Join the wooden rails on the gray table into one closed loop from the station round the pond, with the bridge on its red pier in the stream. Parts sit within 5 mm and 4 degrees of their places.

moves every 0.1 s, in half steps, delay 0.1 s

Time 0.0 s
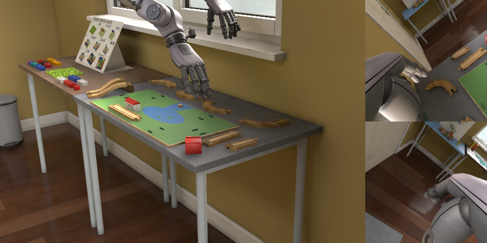C520 R502598587500600500555500416096t515488623i526605624m505606625r484606622l460602603e422506630 L529575696500600500445500584096t515512623i526395624m505394625r484394622l460398603e491503791

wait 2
Lr501511501l500502501
Lr504542494l505524507
Lr505563467l511553495
Lr504552447l512561467
Lr501524456l507540453
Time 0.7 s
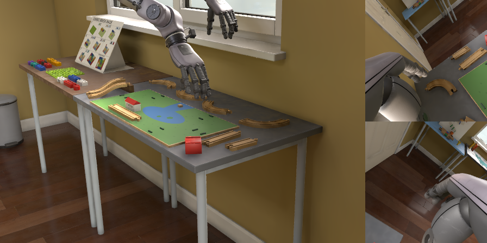C520 R502598587500600500555500416096t515488623i526605624m505606625r484606622l460602603e422506630 L529575696500600500445500584096t515512623i526395624m505394625r488449604l469438607e491503791

Lr500505478l502512465
Lr500501493l499499484
Lr500500495l500499494
R500504500 L500504500r500499496
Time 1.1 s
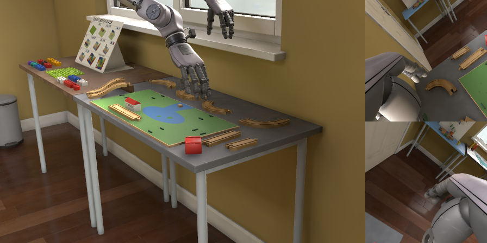C520 R502598587500600500555500416096t515488623i526605624m505606625r484606622l460602603e422506630 L529575696500600500445500584096t515512623i526395624m505394625r489461570l473463563e491503791

R500514500e500514500 L500514500l500500498e500514500
R500528500e500528500 L500528500e500528500
R500542500e498542501 L500542500e497544499
R500554500e498550501 L500552500e492558498
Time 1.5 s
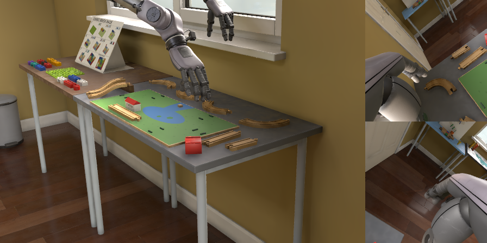C520 R502602587500600500555500416096t515488623i526605624m505606625r484606622l460602603e422511630 L529579697500600500445500584096t515512623i526395624m505394625r489460566l473462560e490508791

R500560500e497554502 L500558500e486564496
R502558499e497552502 L500556500e489560497
R503552498e498548501 L500550500e495552499
R505546497e500546500 L500544500e501544502
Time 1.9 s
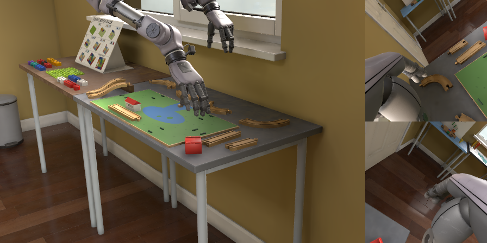C520 R502612587501600500555499416096t515488623i526605624m505606625r484606622l460602603e421520631 L529589696500600500445500584096t515512623i526395624m505394625r489460566l473462560e489518791

R505548497e500546500 L500546500e501546502
R503550498e500548500 L500548500e497548499
R503552498e500548500 L500550500e497550499
R503552498e498548501 L500548500e500548500
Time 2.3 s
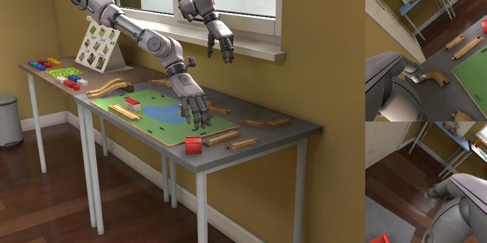C520 R502623587501600500555499416096t515488623i526605624m505606625r484606622l460602603e421532630 L529600696500600500445500584096t515512623i526395624m505394625r489460566l473462560e489530791

R503546498e500546500 L500544500e505542501
R503538498e503542498 L500534500e518528503
R503524498e503526498 L500522500e514516504
hold
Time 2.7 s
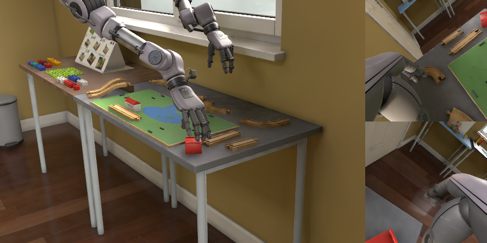C520 R502632586500600500555500416096t515488623i526605624m505606625r484606622l460602603e422540630 L529609696500600500445500584096t515512623i526395624m505394625r489460566l473462560e491537791

R500500500
hold
hold
hold
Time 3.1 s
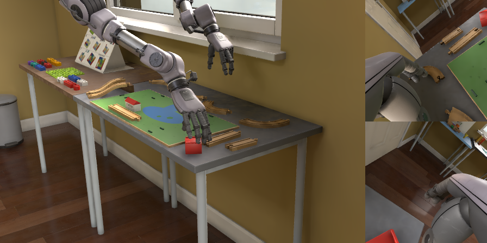C520 R502632586500600500555500416096t515488623i526605624m505606625r484606622l460602603e422540630 L529609696500600500445500584096t515512623i526395624m505394625r489460566l473462560e491537791

B504495500
B511485500
B520472500
B528462500
B535454500
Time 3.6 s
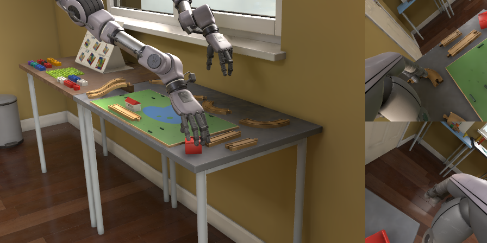C520 R499632578500600500555500416096t515488623i526605624m505606625r484606622l460602603e418540619 L526609688500600500445500584096t515512623i526395624m505394625r489460566l473462560e487537780

B537450500
B536451500
B533456500
B526465500
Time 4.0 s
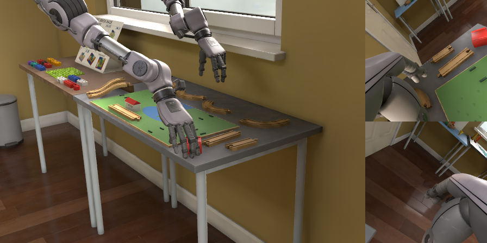C520 R490632554500600500555500416096t515488623i526605624m505606625r484606622l460602603e409540596 L517609664500600500445500584096t515512623i526395624m505394625r489460566l473462560e478537757

B518475500
B509488500
hold
hold
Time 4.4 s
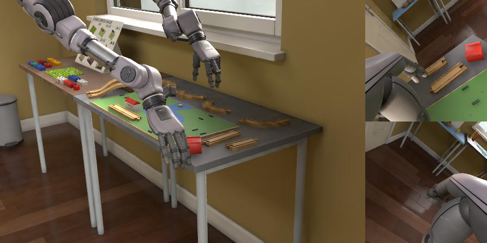C520 R486632543500600500555500416096t515488623i526605624m505606625r484606622l460602603e406540588 L513609654500600500445500584096t515512623i526395624m505394625r489460566l473462560e475537749

hold
hold
hold
hold
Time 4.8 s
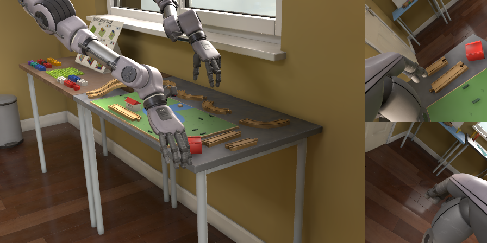C520 R487632545500600500555500416096t515488623i526605624m505606625r484606622l460602603e407540588 L513609655500600500445500584096t515512623i526395624m505394625r489460566l473462560e476537750

L508500482t500499500i500501500m500501500
L516500456500498500500t500496501i500504501m500504500
L526500425t500493501i499507501m500508500
L532502407500496500500t500490501i499509501m500510500
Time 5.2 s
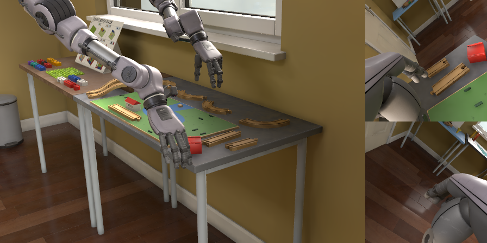C520 R487632545500600500555500416096t515488623i526605624m505606625r484606622l460602603e407540588 L515609651500600500445500583096t515511623i526396625m505395625r489460566l473462560e473544746

L536516396500496500500t500489501i499510500m500511500
L533538398500496500500t500489500i499510500m500511500
L527570415500494500500t500489500i499510500m500511500
L520594440501494497500t500496500i500501500m500502500
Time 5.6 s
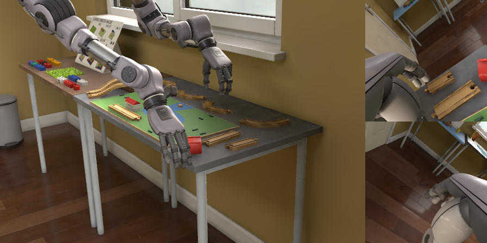C520 R487632545500600500555500416096t515488623i526605624m505606625r484606622l460602603e407540588 L523614628499600500442500582072t515497625i524410626m505410625r489460566l473462560e462570712

L511608468501494497500t501481499i499509500m500509499r500500498l500500498
L507606484t500498500i500501500m500502500r500499500l500500499
L504586495t500499500i500503500m500504500r500500501l500500501
L503560501499498498500i500500499r500500501l500500501
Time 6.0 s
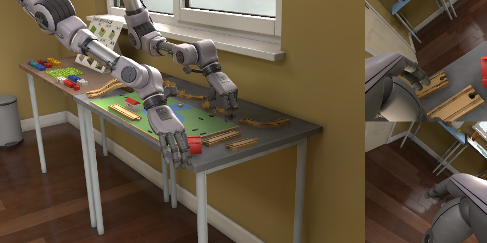C520 R487632545500600500555500416096t515488623i526605624m505606625r484606622l460602603e407540588 L525633621499600500440499580052t516484624i524417626m505417625r489460565l473462558e457574701

L502532503
Li500501500
hold
hold
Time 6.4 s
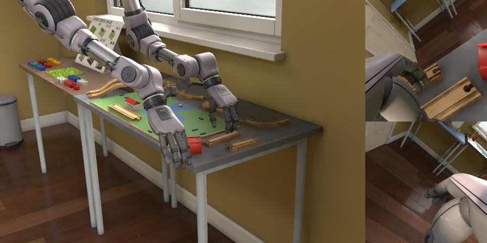C520 R487632545500600500555500416096t515488623i526605624m505606625r484606622l460602603e407540588 L525641621500600500439500580058t515489625i524417625m505417625r489460566l473462560e456575698

hold
hold
hold
L501500502
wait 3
L498512497
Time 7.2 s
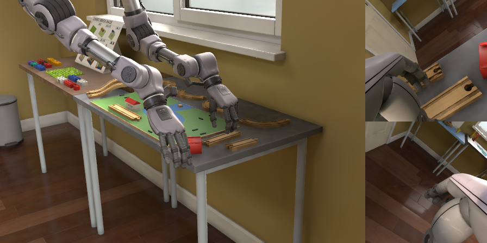C520 R487632545500600500555500416096t515488623i526605624m505606625r484606622l460602603e407540588 L525641622500600500439500580057t515489625i524417626m505417625r489460566l473462560e456575698

L498526497t500499500i500501500m500502500
L498534497t500495500i500505500m500505500
L497536499t500492500i499508500m500508500
L498528501t500489500i499511500m500510500
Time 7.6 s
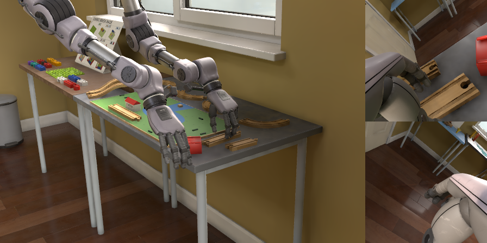C520 R487632545500600500555500416096t515488623i526605624m505606625r484606622l460602603e407540588 L525646621500600500439500580052t515487625i523420626m505420625r489460566l473462560e456575696

L500520500t500489500i499507500m500510500
L502510499t500496500i499505500m500505500
L500504500t500499499m500501499
Lt500492498i500504499m500502499r500500498l500500499
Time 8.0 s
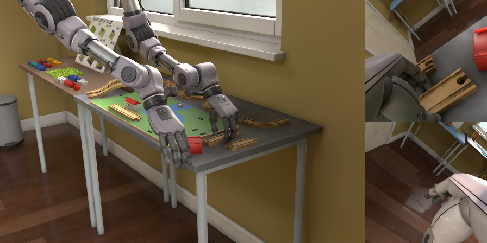C520 R487632545500600500555500416096t515488623i526605624m505606625r484606622l460602603e407540588 L525650621500600499439500580037t515480625i523428626m505428626r489460566l473462560e456575694

Lt501486497i500507498m500505498r500500497l500500497
Lt501484497i499507498m500506498
Lt502484497i499509498m500508498r500500497
L500498500r500500497l500500498
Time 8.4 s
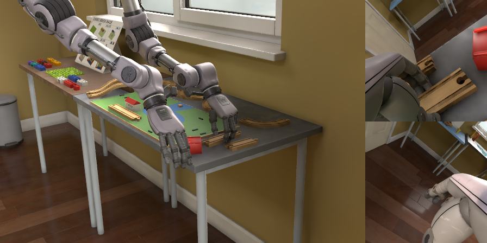C520 R487632545500600500555500416096t515488623i526605624m505606625r484606622l460602603e407540588 L525650621500600500439500580035t515479624i523429625m505429625r489460563l473462557e456576694

L498480501500504500500l500500498
L491462505500510500500r500500497l500500498
L467452519500526500500l500500498
L438454536500544500500
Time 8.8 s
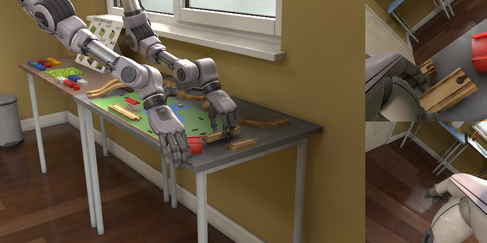C520 R487632545500600500555500416096t515488623i526605624m505606625r484606622l460602603e407540588 L523645622500600500443500582035t515479624i523429625m505429625r489460560l473462555e456575697

L416470551500556500500r500499497l500499498
L406484557500564500500
L408496553501568502500
L412500551501570502500r500499499l500499499
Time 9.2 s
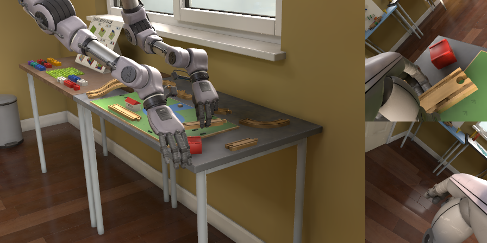C520 R487632545500600500555500416096t515488623i526605624m505606625r484606622l460602603e407540588 L506639632501600500480500598035t515479624i523429625m505429625r488459557l473462553e453572714

L417500548499568503500
L415500549499568503500
L416500551499568503500r500499499l500499499
L413502553501570502500
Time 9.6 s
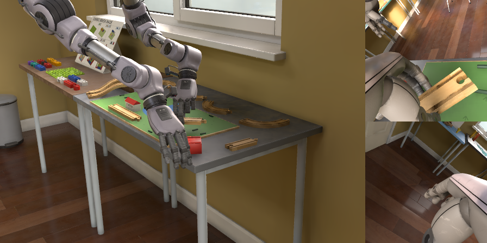C520 R487632545500600500555500416096t515488623i526605624m505606625r484606622l460602603e407540588 L487639643501600500534500594035t515479624i523429625m505429625r488458556l472461552e452566727

L411502554501570502500
L407502554501568502500
L405504555501562502500
L411506554502552503500
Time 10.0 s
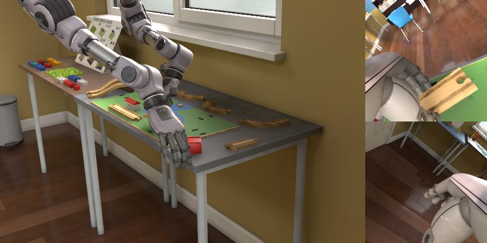C520 R487632545500600500555500416096t515488623i526605624m505606625r484606622l460602603e407540588 L468639654501600500572499569035t515479624i523429625m505429625r488457555l472460551e445565731

L435514540502536503500
L460518523501522502500
L483516510
hold
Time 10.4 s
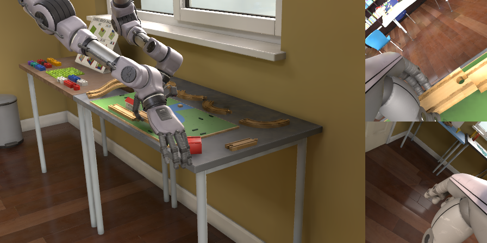C520 R487632545500600500555500416096t515488623i526605624m505606625r484606622l460602603e407540588 L459642660500600500583500555035t515479624i523429625m505429625r488457555l472460551e438565731

hold
hold
L500504496499500498500
L500506496496500498500
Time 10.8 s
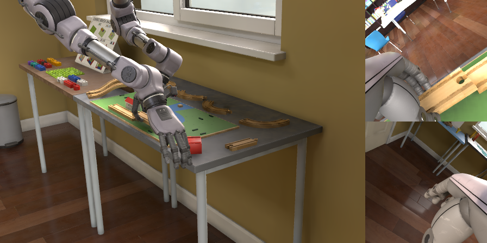C520 R487632545500600500555500416096t515488623i526605624m505606625r484606622l460602603e407540588 L459643660500600500584500555035t515479624i523429625m505429625r488457555l472460551e437565730

L498506497
L500504500
L500506500
L499510498
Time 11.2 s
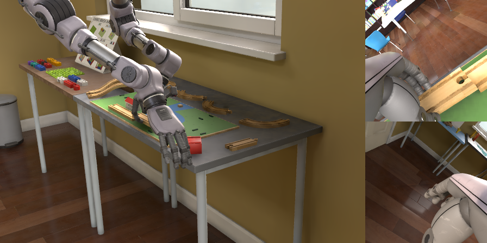C520 R487632545500600500555500416096t515488623i526605624m505606625r484606622l460602603e407540588 L459644659501600499584500555035t515479624i523429625m505429625r488457555l472460551e436565730

L500512500
L500510500
hold
L500502500
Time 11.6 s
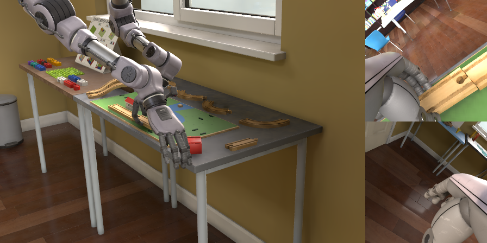C520 R487632545500600500555500416096t515488623i526605624m505606625r484606622l460602603e407540588 L458646659501600499584500555035t515479624i523429625m505429625r488457555l472460551e436566729

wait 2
L500502500
L500506500t501488498i500506499m500505499
L498508501t500496500i500502500m500502500
L500508500t500501500i500499500m500499500
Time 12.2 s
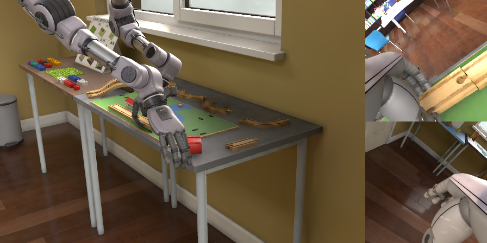C520 R487632545500600500555500416096t515488623i526605624m505606625r484606622l460602603e407540588 L458647659501600499584500555036t515479624i523429625m505429625r488457555l472460551e436566728

hold
L500502500t500501500i500499500m500499500
Li500499500m500499500
Lt500503500i500497500m500497500
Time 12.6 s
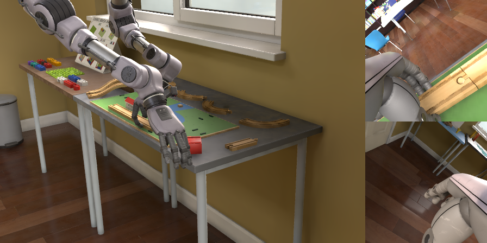C520 R487632545500600500555500416096t515488623i526605624m505606625r484606622l460602603e407540588 L458647659501600499584500555039t515481624i523428625m505427625r488457555l472460551e435566728

Lt500505500i501493500m500495500r500501503l500501502
Lt500506500i501492500r500501505l501502505
Li501493500m500497500r500501505l501502506
L500492500t500504500i500495500m500498500r500501505
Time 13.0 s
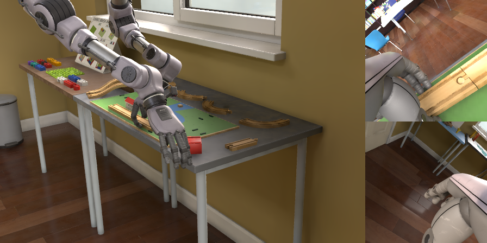C520 R487632545500600500555500416096t515488623i526605624m505606625r484606622l460602603e407540588 L458647659501600499584500555049t515486624i523421625m505423625r488458560l473462555e435566728

L502472499500498500500t500506500i501493500m500495500r500501505l500500503
L509452488500492500500t500503500i500498500m500496500r500501505l500500502
L524438465500480500500t500504500i500497500m500494500l500500502
L543442438500468500500t500501500i500500501m500497500
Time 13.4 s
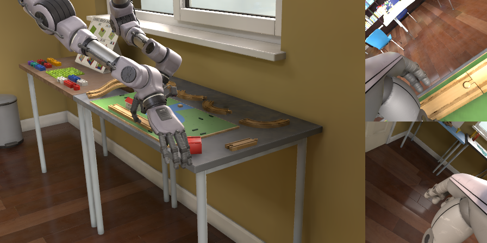C520 R487632545500600500555500416096t515488623i526605624m505606625r484606622l460602603e407540588 L459641658501600499581500558058t515490625i524416625m505419625r489460565l473462558e436565730

L560462416500460500500t500504500i500496500m500494500
L568484402500454500500t500504500i500496500m500495500
L571496399500450500500
L571498399500448500500
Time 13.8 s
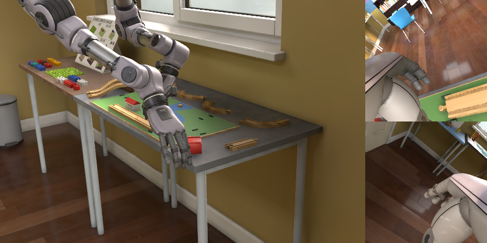C520 R487632545500600500555500416096t515488623i526605624m505606625r484606622l460602603e407540588 L472634641501600500561500579067t515494625i524412625m505412625r489460566l473462559e442569724

L570500401500448500500
L570500401500448500500
L572500398499450498500
L570500401499454498500
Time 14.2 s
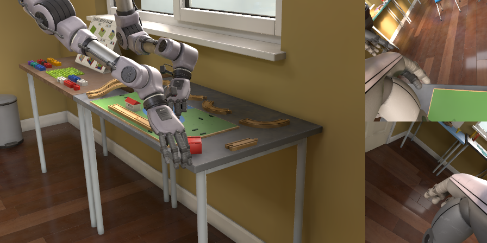C520 R487632545500600500555500416096t515488623i526605624m505606625r484606622l460602603e407540588 L486634620500600500528500596068t515495625i524412625m505411625r489460566l473462559e445575706

L566504406499460498500
L552508423499470498500
L538516446501480497500
L522518471502490499500
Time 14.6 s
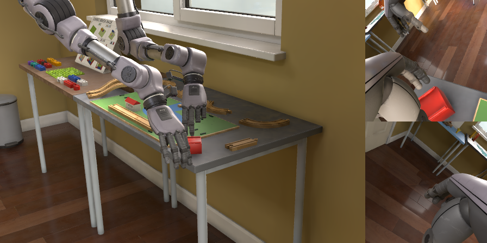C520 R487632545500600500555500416096t515488623i526605624m505606625r484606622l460602603e407540588 L500635602500600500502500600069t515495625i524412625m505411625r489460566l473462559e449577685

L507512489500496500500
L502504499
hold
hold
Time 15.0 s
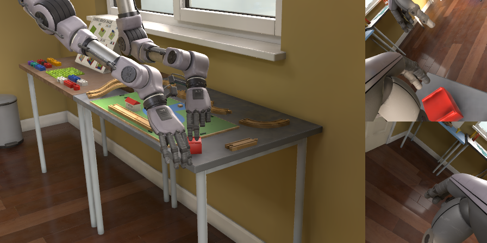C520 R487632545500600500555500416096t515488623i526605624m505606625r484606622l460602603e407540588 L501637600500600500500500600069t515495625i524412625m505411625r489460566l473462559e450577683

L500514500
L500530500t500499500i500502500m500502500
L498536501t500495500i500505500m500505500
L498534501499500498500t500492500i499509500m500509500
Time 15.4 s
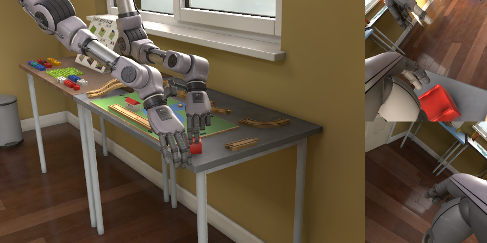C520 R487632545500600500555500416096t515488623i526605624m505606625r484606622l460602603e407540588 L501642600500600500500500600066t515494625i524414625m505413625r489460566l473462559e450577682

L498528501t500489500i499510500m500510500
L500520500t500495500i500502500m500503500
L500510500t500496500i500502500m500502500
Lt501491499i500504499m500504499r500500497l500500498
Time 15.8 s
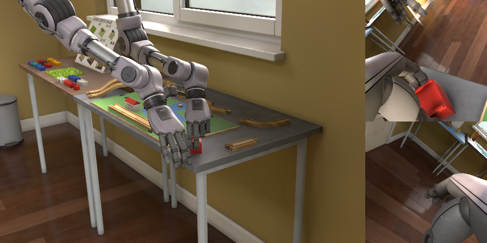C520 R487632545500600500555500416096t515488623i526605624m505606625r484606622l460602603e407540588 L500646600500600500500500600051t515486625i523420625m505420625r489460566l473462559e450577682

Lt501485498i499508499m500507498
Lm500507498r500500497l500500497
Lt501485497i499509499m500509498r500500497
Ll500500498
L500496500t501485498m500509499r500500497l500500498
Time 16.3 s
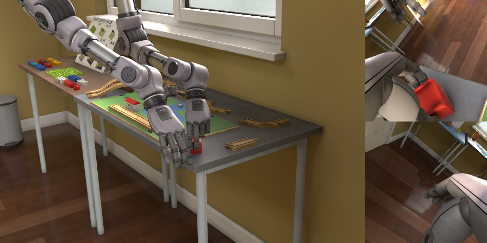C520 R487632545500600500555500416096t515488623i526605624m505606625r484606622l460602603e407540588 L500646600501600500500500600047t515484624i523422625m505422625r489460562l473462556e450577682

L499478503500496500500m500508499r500499497l500500498
L500458512500490500500
L496452544500476500500r500499497l500499498
L493458583500460500500
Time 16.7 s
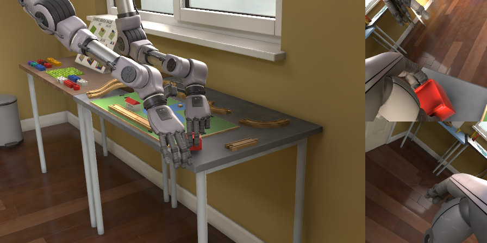C520 R487632545500600500555500416096t515488623i526605624m505606625r484606622l460602603e407540588 L500640602501600500495500600047t515485624i523422625m505422625r488459558l473462554e447577687

L488474611500448500500
L487488625500438500500r500499499l500499498
L488498623500434500500
L489500624500428500500
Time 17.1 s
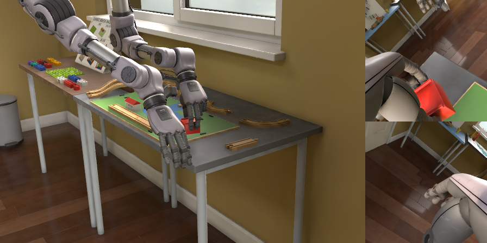C520 R487632545500600500555500416096t515488623i526605624m505606625r484606622l460602603e407540588 L499635621501600500464500593047t515485624i523422625m505422625r488458556l473461552e438576704

L489500620500428500500
L490502614500428500500
L489502613502428499500
L490502614502428499500
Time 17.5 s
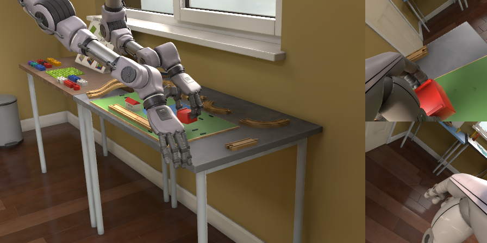C520 R487632545500600500555500416096t515488623i526605624m505606625r484606622l460602603e407540588 L496635646500600500423500564047t515485624i523422625m505422625r488457556l472460551e427569722

L489502613502430499500
L491502616502428499500
L491502619502426499500
L491500619502428499500
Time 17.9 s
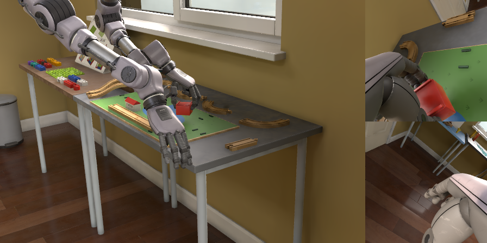C520 R487632545500600500555500416096t515488623i526605624m505606625r484606622l460602603e407540588 L494635672500600500401500513047t515485624i523422625m505422625r488457556l472460551e421559736

L489500624502430499500
L488502627502434499500
L490504626502440499500
L491506612502450499500
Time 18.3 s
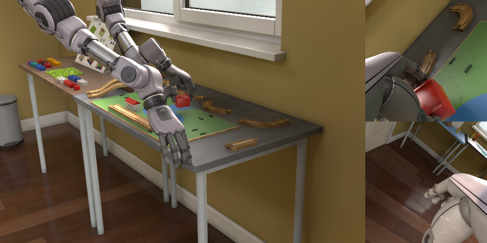C520 R487632545500600500555500416096t515488623i526605624m505606625r484606622l460602603e407540588 L491635697500600500406500465047t515485624i523422625m505422625r488457556l472460551e423550747

L493514583501466502500
L496520549501480502500
L497514523
L500506507
